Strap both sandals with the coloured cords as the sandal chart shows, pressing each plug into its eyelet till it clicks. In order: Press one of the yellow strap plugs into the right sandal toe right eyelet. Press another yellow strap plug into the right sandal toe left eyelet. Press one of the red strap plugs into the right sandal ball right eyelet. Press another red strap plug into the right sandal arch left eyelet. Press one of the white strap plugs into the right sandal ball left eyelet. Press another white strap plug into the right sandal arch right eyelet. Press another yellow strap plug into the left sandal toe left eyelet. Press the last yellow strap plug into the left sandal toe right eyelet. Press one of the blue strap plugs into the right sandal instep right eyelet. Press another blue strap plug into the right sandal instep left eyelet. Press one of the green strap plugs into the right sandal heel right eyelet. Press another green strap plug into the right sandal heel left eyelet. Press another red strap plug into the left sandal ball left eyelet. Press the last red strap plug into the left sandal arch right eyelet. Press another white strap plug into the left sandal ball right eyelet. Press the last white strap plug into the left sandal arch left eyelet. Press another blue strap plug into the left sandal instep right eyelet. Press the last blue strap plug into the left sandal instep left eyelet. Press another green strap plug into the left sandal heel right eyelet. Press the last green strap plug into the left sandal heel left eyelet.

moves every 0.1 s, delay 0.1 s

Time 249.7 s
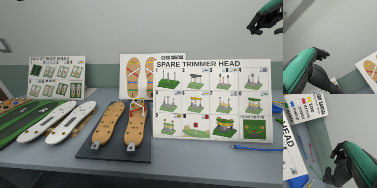C528 R613495346544588518466498594015t517526607i517568608m506543575r490540566l479539560e606509256 L451468316507566575494575434096t515512623i521394624m504394625r487393622l472396602e384512252 E505510

B521431500
B521434500
B519437500
B518440500
B517444500
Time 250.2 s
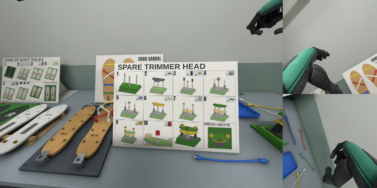C528 R613495346544588518466498594015t517526607i517568608m506543575r490540566l479539560e606509256 L451468316506566575494575434096t515512623i521394624m504394625r487393622l472396602e384512252 E505510

B516449500
B514454500
B512459500
B511464500
B509470500
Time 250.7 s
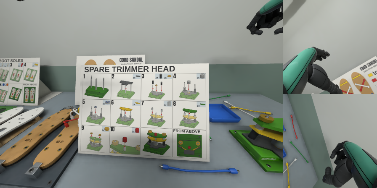C528 R613495346544588518466498594015t517526607i517568608m506543575r490540566l479539560e607509256 L451468316506566575494575434096t515512623i521394624m504394625r487393622l472396602e386512252 E505510

B507476500
B505483500
B504489500
hold
hold
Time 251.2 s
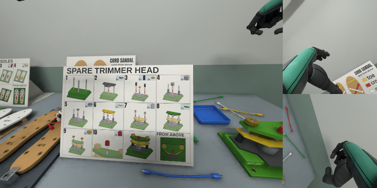C528 R613495346544588518466498594015t517526607i517568608m506543575r490540566l479539560e605509256 L451468316506566575494575434096t515512623i521394624m504394625r487393622l472396602e384512252 E505510

hold
hold
hold
hold
hold
